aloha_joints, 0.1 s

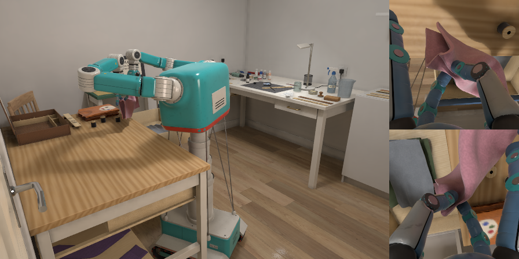R joints 88 33 -53 91 92 -101 68, 458 -51 987, -1 14 -99, 99 14 1, 2, tips 0 -3 123, 76 0 122, 0 13 123, -75 0 122. L joints 92 52 -63 111 -79 90 99, 414 115 983, 4 -13 -99, 95 31 0, 4, tips 0 4 123, 81 0 120, 0 -13 123, -76 0 121. Torso joints 365. Base. Camera -638 1358 1383, 41 -84 -35, -90 -43 -2
[1.601, 0.904, -1.106, 1.944, -1.380, 1.568, 1.719, 0.03, 0.000, 0.004, 0.123, 0.081, 0.000, 0.120, 0.000, -0.013, 0.123, -0.076, 0.000, 0.121, 1.534, 0.580, -0.932, 1.593, 1.614, -1.764, 1.179, 0.02, 0.000, -0.003, 0.123, 0.076, 0.000, 0.122, 0.000, 0.013, 0.123, -0.075, 0.000, 0.122, 0.365, 0.000, 0.000, 0.000]

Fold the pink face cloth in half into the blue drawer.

[1.602, 0.898, -1.107, 1.938, -1.378, 1.568, 1.725, 0.00, 0.000, -0.009, 0.114, 0.085, 0.000, 0.117, 0.000, 0.007, 0.111, -0.076, 0.000, 0.122, 1.535, 0.582, -0.932, 1.589, 1.612, -1.766, 1.164, 0.00, 0.000, 0.012, 0.114, 0.076, 0.000, 0.122, 0.000, -0.008, 0.111, -0.075, 0.000, 0.121, 0.365, 0.000, 0.000, -0.001]
